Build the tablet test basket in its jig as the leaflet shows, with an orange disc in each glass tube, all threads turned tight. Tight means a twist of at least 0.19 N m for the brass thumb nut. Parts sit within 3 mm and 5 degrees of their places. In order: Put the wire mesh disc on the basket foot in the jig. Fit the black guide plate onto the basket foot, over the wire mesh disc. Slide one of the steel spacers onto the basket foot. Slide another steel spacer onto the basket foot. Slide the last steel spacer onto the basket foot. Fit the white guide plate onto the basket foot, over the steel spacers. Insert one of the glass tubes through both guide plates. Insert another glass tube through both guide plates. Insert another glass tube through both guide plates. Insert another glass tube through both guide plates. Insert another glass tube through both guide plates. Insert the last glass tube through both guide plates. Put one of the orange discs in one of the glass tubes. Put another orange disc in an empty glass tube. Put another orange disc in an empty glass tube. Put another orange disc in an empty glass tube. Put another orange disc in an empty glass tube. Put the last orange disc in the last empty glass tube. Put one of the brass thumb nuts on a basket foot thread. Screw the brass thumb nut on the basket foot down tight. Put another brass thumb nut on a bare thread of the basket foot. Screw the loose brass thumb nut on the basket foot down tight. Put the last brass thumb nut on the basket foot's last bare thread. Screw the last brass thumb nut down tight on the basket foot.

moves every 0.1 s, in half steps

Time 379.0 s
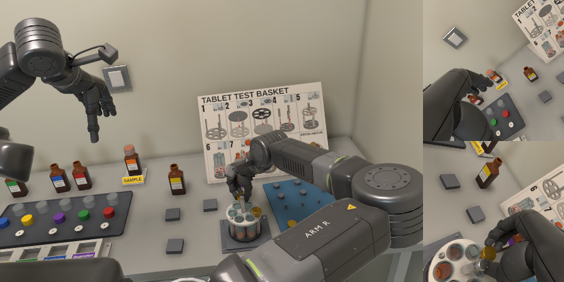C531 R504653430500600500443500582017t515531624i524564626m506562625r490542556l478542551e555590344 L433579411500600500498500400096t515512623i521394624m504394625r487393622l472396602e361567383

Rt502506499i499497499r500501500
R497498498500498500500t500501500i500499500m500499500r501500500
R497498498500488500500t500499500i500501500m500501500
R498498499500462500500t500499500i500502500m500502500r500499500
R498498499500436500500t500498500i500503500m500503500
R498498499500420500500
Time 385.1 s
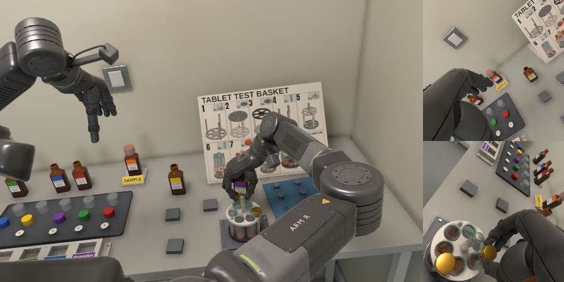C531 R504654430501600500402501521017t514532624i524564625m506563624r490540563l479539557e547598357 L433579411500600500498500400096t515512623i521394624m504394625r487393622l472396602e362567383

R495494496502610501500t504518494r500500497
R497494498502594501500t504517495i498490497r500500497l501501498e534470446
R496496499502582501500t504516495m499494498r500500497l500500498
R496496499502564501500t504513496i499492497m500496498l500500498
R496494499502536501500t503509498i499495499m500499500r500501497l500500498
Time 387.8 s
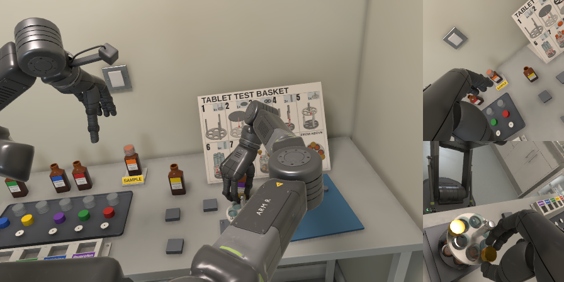C531 R504653430499600500424500435024t515527624i524566625m506566625r490541564l479539558e528599374 L433579411500600500498500400096t515512623i521394624m504394625r487393622l472396602e362567383

Rr500500502
Rt501501500i500499500m500499500
R498498499500504500500t501511497i499496499m500495498r500500499l501500499
R500498497500532500500t500502500i500499500m500497500r500500501l501500500e526498484
R500498497501576498500t500504499i500499500m500498499
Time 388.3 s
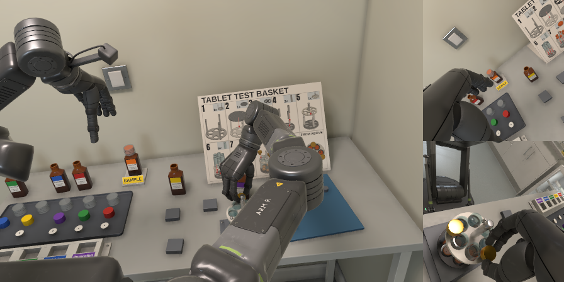C531 R504653430500600500419500441019t515530624i523565625m506564625r490541565l479539559e530599373 L432579411500600500498500400096t515512623i521394624m504394625r487393622l472396602e362567383

R498496496501606498500t502517495i499492498m500493497r500500499l500500499e592494423
R499496494502616501500t504531487i498485495m499486493r500500497l500500497
R498496496502618501500t505532486i498484494m499485493e581486408
R497496498502620501500t506530487m499485494r500500497
R494496498502606501500t506527489i497485495m500487495r500500497l501501498e546470432
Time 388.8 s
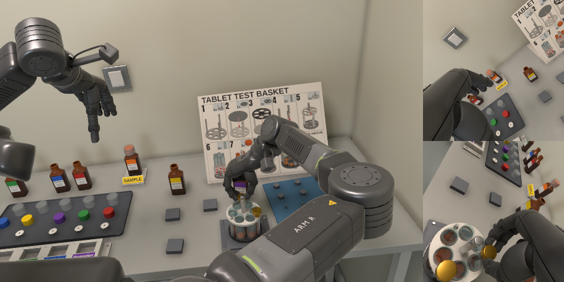C531 R504654430501600500406501535015t513533623i524564625m506562624r490540563l479539556e550596352 L433579411500600500498500400096t515512623i521394624m504394625r487393622l472396602e361567383

R494496498502592501500t506525490i497487496m500489496l501501498
R496496499502580501500t505522492i498489497m500491496r500500497l501501498
R496496499502560501500t504517495i499492498m500493498l500500498
R496496499502530501500t504514496i499493498m500495498r500501497l500500498
Rt504512496i498494498m500496498l500500498
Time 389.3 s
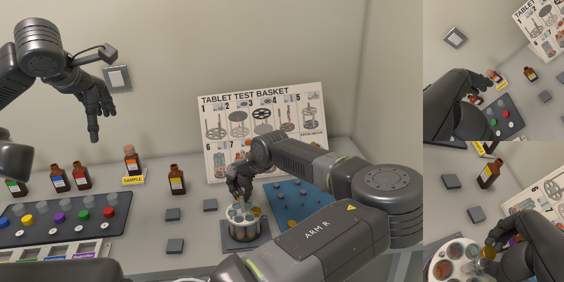C531 R504653430500600500443500582016t514532624i524564625m506562625r490540559l479540553e555591344 L433579411500600500498500400096t515512623i521394624m504394625r487393622l472396602e361567383

Rt504510497i498495498m500496498r500501498
R497496498t503509498m500497499l500501499
Rt502507498i499495499m500498499
Rt500503500i500498500m500499500
R497496498500492500500t500500499i501500500m500501500r500500501l500499501
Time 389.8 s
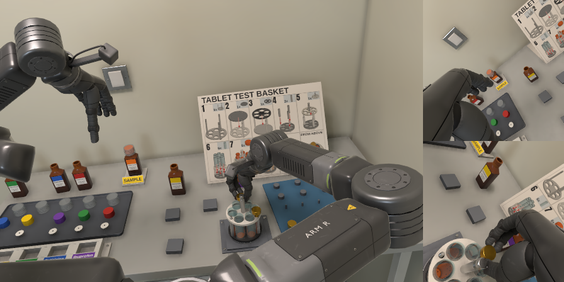C531 R504653430500600500443500582018t515531624i524565625m506562625r490541557l479541552e555591344 L433579411500600500498500400096t515512623i521394624m504394625r487393622l472396602e361567383

R497498498500466500500t500499500i500501500
R497498498500440500500i500502500m500502500
R496498499500424500500m500501500
R498498499500408500500i500499500
R498498499500396500500i500499500
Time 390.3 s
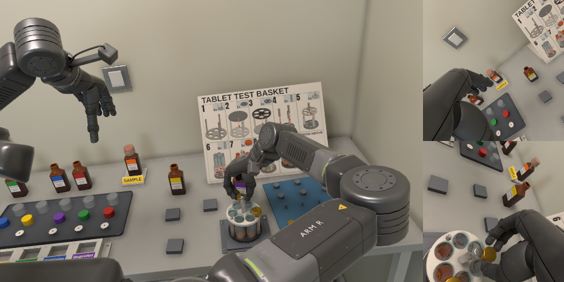C531 R504653430500600500409500542022t515528624i524566625m506564625r491541558l478540553e552595351 L433579411500600500498500400096t515512623i521394624m504394625r487393622l472396602e361567383

R498498499500388500500e436514582
R498498499501384498500t499502499
R498496499501382498500
R497498498498386499500e396500583
R498498496498424499500
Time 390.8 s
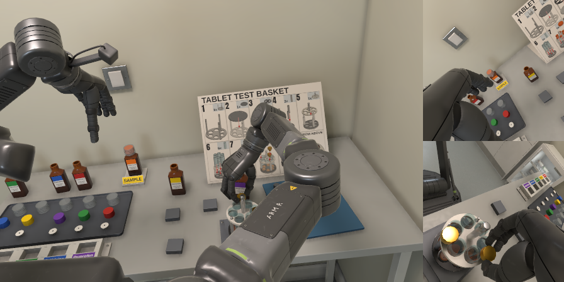C531 R503654430499600500415499447021t515529624i524566625m506564625r491541558l478540553e532598372 L433579411500600500498500400096t515512623i521394624m504394625r487393622l472396602e362567383

hold
hold
R501496496500500497500
Rt501503500
Rt501499500i500499500m501501500r500499508l501499507
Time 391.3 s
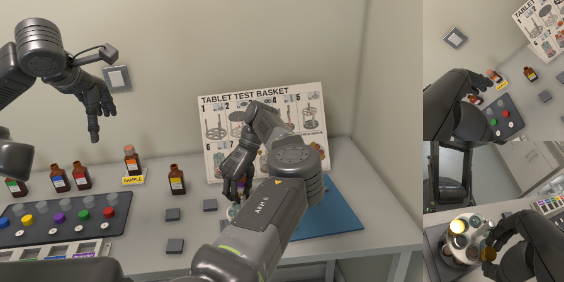C531 R504653430500600500424500435021t514529624i524566625m506564625r491541558l478540553e528597374 L433579411500600500498500400096t515512623i521394624m504394625r487393622l472396602e362567383

R497498498500502500500t502510498i499495499m500495499r499499507l501499506
R497498498500524500500t503519494i499490497m500491496r499500502l500500502
R500498497501566498500r500500497l500500497
R500498497501602498500t502520493i499491497m500493497l501500497
R500498497502616501500t503521493i498491497m500492497r500500497l501501498e592494416
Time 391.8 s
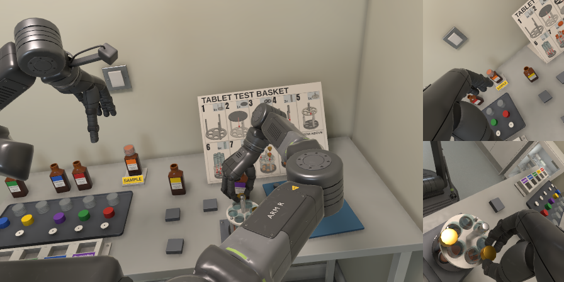C531 R504654430501600500405501469016t514531623i524563625m506562624r490540561l479539555e538598366 L433579411500600500498500400096t515512623i521394624m504394625r487393622l472396602e362567383

R498498496502618501500t503522492i498490497m499491497r500500497l501501498
R497498498502618501500t504523491i498489496m499490496l500500498
R497498498502612501500r500501497l500500498e551472429
R497496498502594501500t504521493i498490497m500491497
R497496498500582500500t504519493l500501499
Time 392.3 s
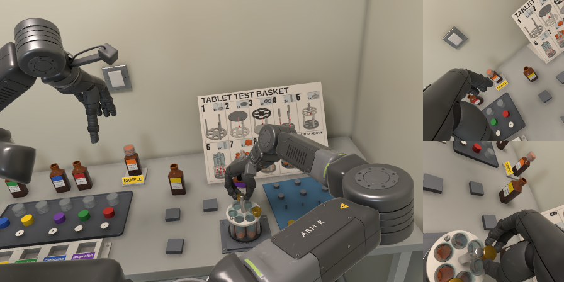C531 R504654430501600500421501562016t514532623i524563625m505562624r490541557l479540552e554592347 L433579411500600500498500400096t515512623i521394624m504394625r487393622l472396602e362568383

R496496499502566501500t504517494i498491497m500493497r499501499l500501499
R496496499502538501500t504516495i498492498
Rt503514496i499493498m500495498r500501499l500501499
Rr500502499
Rt503513496i499493498
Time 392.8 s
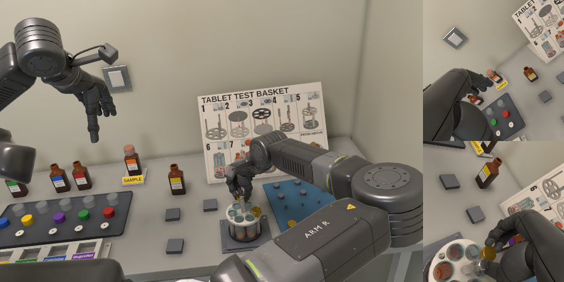C531 R504653430500600500443500582017t514531624i524563625m506562624r490543556l478542551e555590344 L433579411500600500498500400096t515512623i521394624m504394625r487393622l472396602e362568383

Rt502511496i499495498m500496498r500501500
R497498498500498500500t501505499i499498499m500498499r500499500
R498498499500494500500t500499500i500501500m500501500
R498498499500472500500
R498498499498444499500t500499500i500502500m500502500e493530517 Le502500501
R497498498500426500500
